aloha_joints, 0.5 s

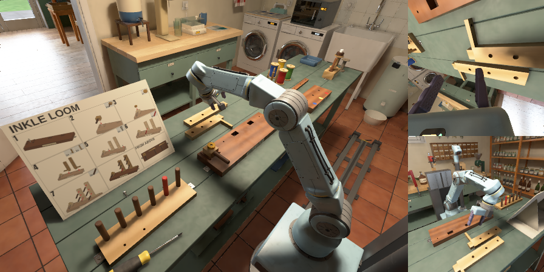R joints -11 33 -9 64 -56 104 -26, 632 -25 116, -1 -47 -88, 1 88 -47, 64. Torso joints 274. Camera 140 576 601, 51 -57 -65, -72 -70 5
[-0.195, 0.576, -0.149, 1.120, -0.984, 1.823, -0.456, 0.89, 0.274]

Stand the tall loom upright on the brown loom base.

[-0.137, 0.648, -0.114, 1.061, -1.084, 1.793, -1.021, 0.89, 0.274]
